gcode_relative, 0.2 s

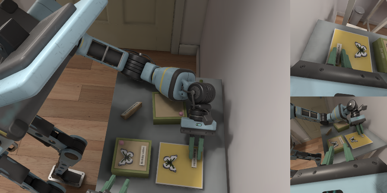R 478 -156 166, 4 91 -42, 100 -1 7, 30. L 656 57 27, 15 -75 -64, -98 -20 0, 15. Base. Camera 644 -456 1027, -18 56 -81, 95 31 0

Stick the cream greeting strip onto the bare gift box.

T2 G91 G1 X-1.2 Y-0.3 Z0.0 A0.7 B-2.5 C0.0 S9.0
